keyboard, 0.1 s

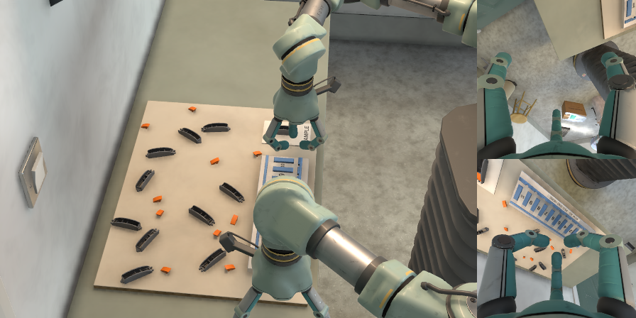R 103 1080 1108, 0 100 0, 1 0 -100, 26, tips 0 -21 133, 18 11 132, -18 11 132. L 55 1007 666, 0 100 0, -1 0 100, 142, tips 0 82 147, 71 -41 147, -71 -41 147. Base. Camera 2113, -1 71 70, 100 1 0

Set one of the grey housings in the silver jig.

R> x1 B 21 2 3.0
